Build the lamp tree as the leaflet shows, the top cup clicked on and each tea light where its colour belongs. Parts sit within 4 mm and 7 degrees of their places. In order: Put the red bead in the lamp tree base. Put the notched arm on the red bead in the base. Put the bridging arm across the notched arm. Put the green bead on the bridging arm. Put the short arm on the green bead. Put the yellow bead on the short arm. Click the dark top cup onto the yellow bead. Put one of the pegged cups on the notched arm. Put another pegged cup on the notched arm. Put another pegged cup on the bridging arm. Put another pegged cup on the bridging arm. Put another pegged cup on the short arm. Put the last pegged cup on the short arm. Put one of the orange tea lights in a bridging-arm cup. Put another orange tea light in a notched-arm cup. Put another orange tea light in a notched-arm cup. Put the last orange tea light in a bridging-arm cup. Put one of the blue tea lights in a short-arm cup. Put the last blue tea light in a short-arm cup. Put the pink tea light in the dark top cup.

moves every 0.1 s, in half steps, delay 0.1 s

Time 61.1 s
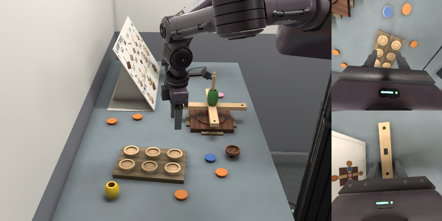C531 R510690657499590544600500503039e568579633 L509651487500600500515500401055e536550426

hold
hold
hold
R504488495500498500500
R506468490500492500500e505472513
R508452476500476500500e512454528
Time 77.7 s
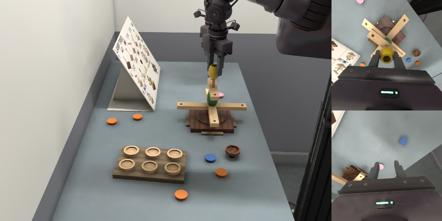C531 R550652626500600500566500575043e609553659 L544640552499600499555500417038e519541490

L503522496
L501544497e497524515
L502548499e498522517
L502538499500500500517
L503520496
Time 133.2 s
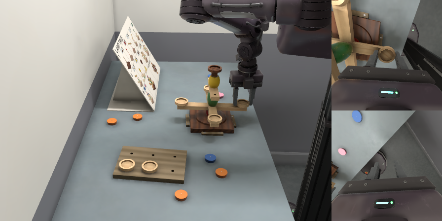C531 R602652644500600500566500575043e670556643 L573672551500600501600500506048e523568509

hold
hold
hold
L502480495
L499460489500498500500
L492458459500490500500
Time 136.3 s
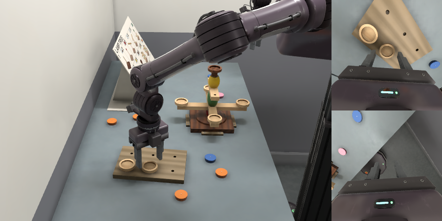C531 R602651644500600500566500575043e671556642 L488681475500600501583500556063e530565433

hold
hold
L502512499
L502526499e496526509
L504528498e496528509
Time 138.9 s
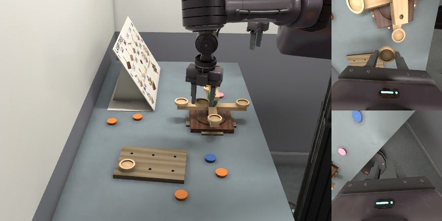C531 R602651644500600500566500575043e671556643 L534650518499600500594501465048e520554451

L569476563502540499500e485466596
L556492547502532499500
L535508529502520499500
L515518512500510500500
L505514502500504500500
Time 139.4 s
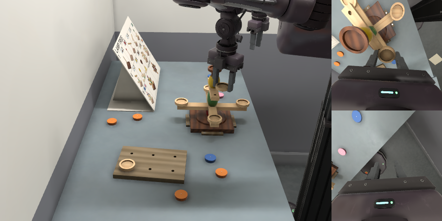C531 R602652644500600500566500575043e670556643 L550646533500600500576500435048e516548474

hold
hold
hold
hold
hold
hold
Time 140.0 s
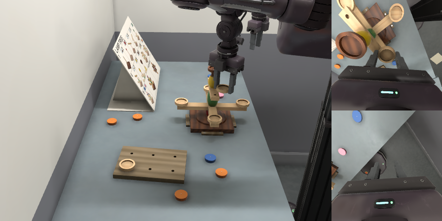C531 R602652644500600500566500575043e670556643 L551648534500600500575500434048e516550476

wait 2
L494500501
L484502504
L479504504502500499500
L480504501
L480504501
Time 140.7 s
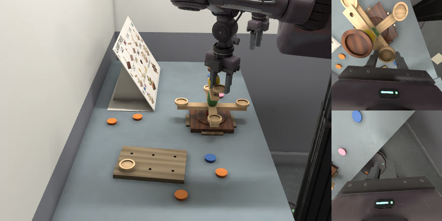C531 R602652644500600500566500575043e670556643 L547649535501600501575500434048e516550475

L483504502
L489504501
L497506499
L503506496
L503506496
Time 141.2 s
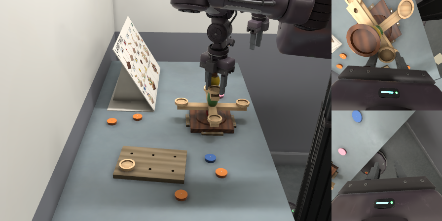C531 R602652644500600500566500575043e670556643 L544650536501600501575500434048e516551474

L502504499
hold
hold
L501500497499500498500
hold
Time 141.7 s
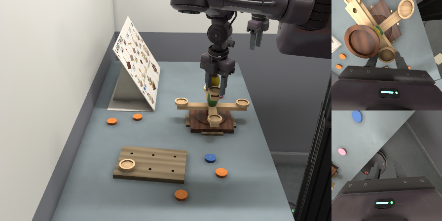C531 R602652644500600500566500575043e670556643 L544651536501600501575500434048e516551475

hold
hold
L501506497
L501510497503500501515
hold
L503502496
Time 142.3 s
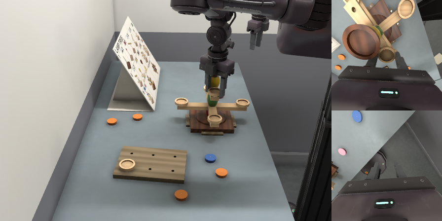C531 R602652644500600500566500575043e670556643 L544653536501600501575500434048e516552474

hold
hold
hold
hold
hold
L497480495
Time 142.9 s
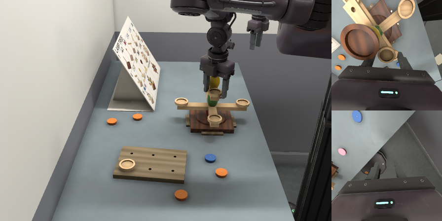C531 R602652644500600500566500575043e670556643 L544653536501600501575500434063e516553474

L489466488
L461478464e509476452
L431500441
L413516428
L409524421498500501500
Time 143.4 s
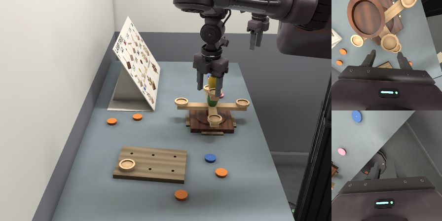C531 R602652644500600500566500575043e671556643 L535649529501600501575500434063e518549463

L410528423
L412530427e520506447
L412532427
L409532426501500502500e518526457
L410534423
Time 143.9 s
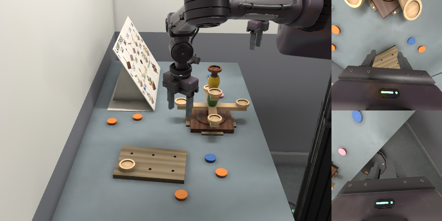C531 R602652644500600500566500575043e671556642 L510657509501600500575500434063e523551446

L412536422
L414538426
L415540427
L420542434499500503500
L426542441e490532519
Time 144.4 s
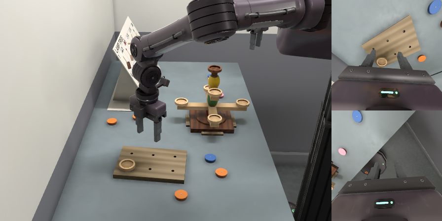C531 R602651644500600500566500575043e671556642 L485668489501600501575500434063e525558441

L444540453e490538519
L461538464e491530521
L480534479
L492526493
L499512498
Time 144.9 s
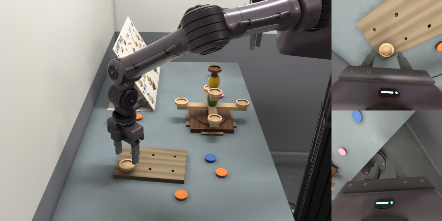C531 R602651644500600500566500575043e671556642 L471679478500600501575500434063e523565445

L502502499
hold
hold
hold
L503514501
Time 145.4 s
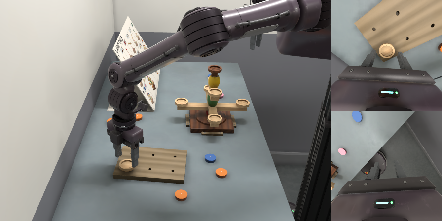C531 R602651644500600500566500575043e671556642 L471681477500600501575501434063e522566446

L504526500
L504526500
L502520499500500500475
L502512499
hold
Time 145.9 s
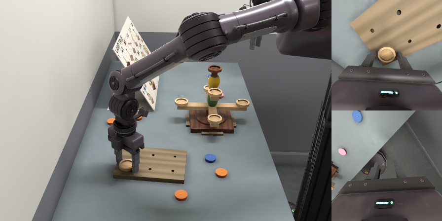C531 R602651644500600500566500575043e671556642 L471687478500600500575500434063e522570448

hold
hold
hold
L502494499
L502476499
L506452503
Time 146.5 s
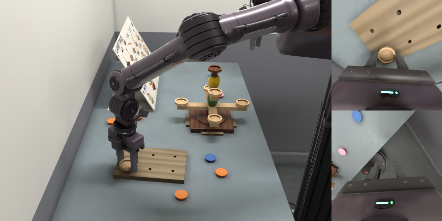C531 R602651644500600500566500575043e671556642 L471686478500600500575500434049e522570448

L522428525
L543412547
L557412565
L564422575e502462499
L567430580e495464512
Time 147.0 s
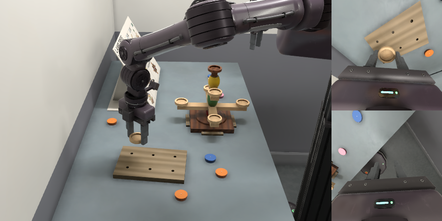C531 R602651644500600500566500575043e671556642 L481665489499600501575501434049e525560441

L570434583
L571436585
L572440586
L572440586e482470548
L574442585e482454561
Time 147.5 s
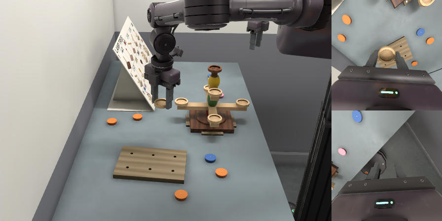C531 R602651644500600500566500575043e670556643 L500648513500600500575501434049e523553446

L573444588e485442575
L573446588e489448578
L575448587e495448581
L576452589e500452590
L577460591e502468594
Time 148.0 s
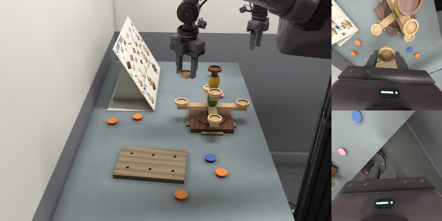C531 R602652644500600500566500575043e671556642 L520633537500600500575500434049e520538465

L578466592e505482597
L580478593e516478604
L578494592e524480610
L570526581e520508603
L557552565
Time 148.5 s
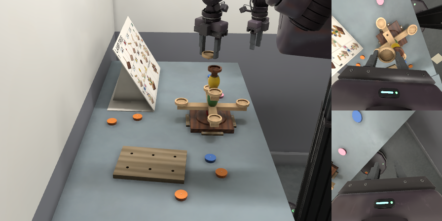C531 R602651644500600500566500575043e671556643 L541628563500600500575500434049e523531493

L536566538
L517564516
L505550502
L501532497
L501516497
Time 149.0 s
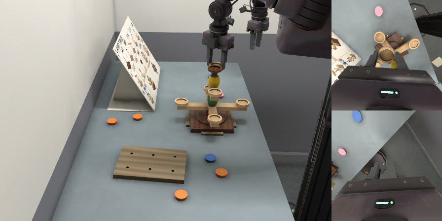C531 R602651644500600500566500575043e670556643 L548644571500600500575500434049e525540508

hold
hold
hold
L501498497
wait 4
L498504492
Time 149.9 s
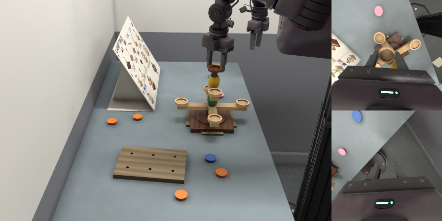C531 R602652644500600500566500575043e670556643 L548645571500600500575500434049e525542508

L494510488
L493514486
L493514486498500501500
L494512485
L494512485
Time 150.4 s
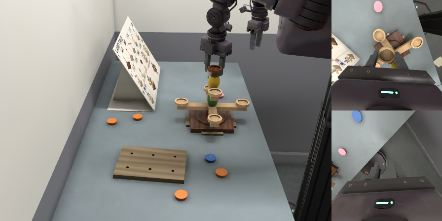C531 R602651644500600500566500575043e670556643 L546648568500600500575500434049e524543507

L497510490
L500508496
L501506497
L501504497
L502502499
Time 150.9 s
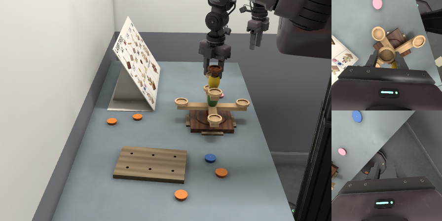C531 R602652644500600500566500575043e670556643 L545651567500600499575500434049e523545506

L502502499
hold
L501500497
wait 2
L503506496e503498505
L503510496500500500514
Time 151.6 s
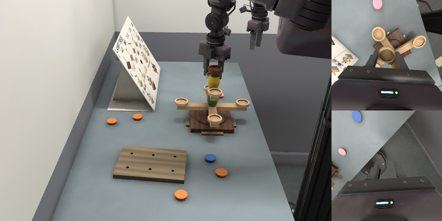C531 R602652644500600500566500575043e670556643 L545651567500600499575500434049e523545507

L501506497
hold
hold
hold
hold
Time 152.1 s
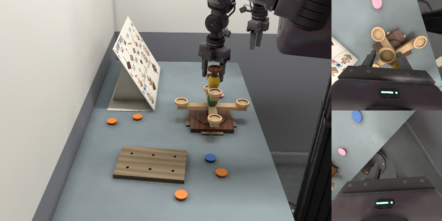C531 R602652644500600500566500575043e671556643 L545653567500600499575500434063e523545507

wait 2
L503476496
L502448495
L502416490
L503396480500498500495
L502400456500492500500e502442443
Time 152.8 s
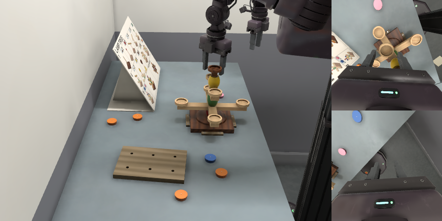C531 R602652644500600500566500575043e671556642 L545643566500600500575500434063e523539504

L502422431500488500500e497454425
L502462404500486500500e491478410
L501504386499482498500e487502403
L500530380499480498500e488518400
L500542380500482500500e493526400
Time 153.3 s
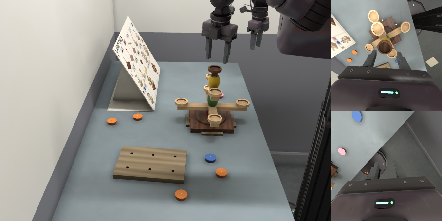C531 R602652644500600500566500575043e671556643 L545627546500600500582500443058e522530481

L501550382500482500500e501532398
L503556385500482500500e509538401
L505562389500482500500e516544401
L504566392498482501500e523554398
L502572395498484501500e537576386
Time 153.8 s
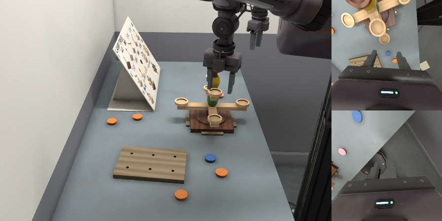C531 R602651644500600500566500575043e671556643 L545642515500600501591500459058e523540452

L501576398500484500500e560590378
L502580400500484500500e584588379
L502582404500486500500e600576398
L502582413500486500500e597556422
L500580423498488501500e575532445
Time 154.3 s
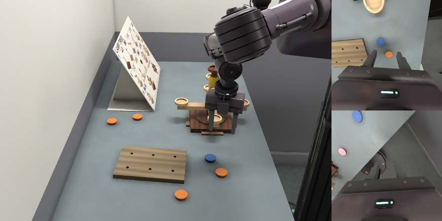C531 R602651644500600500566500575043e670556643 L545663488500600501596500473058e541562421

L501572441498492501500e544518472
L500562462500494500500e523516488
L500546482501496502500
L501530493
L502516499
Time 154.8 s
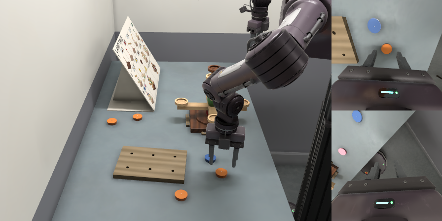C531 R602651644500600500566500575043e670556643 L545682474500600500598500480058e553568413

hold
hold
hold
hold
L502512499
L503526501
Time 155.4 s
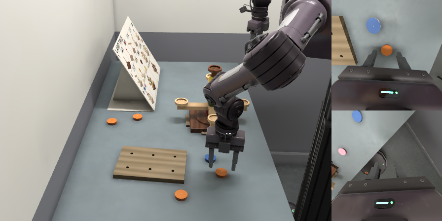C531 R602651644500600500566500575043e670556643 L545684474500600500598500480058e552569413

L503528501
L501520502500500500476
L502510499
hold
L501500497
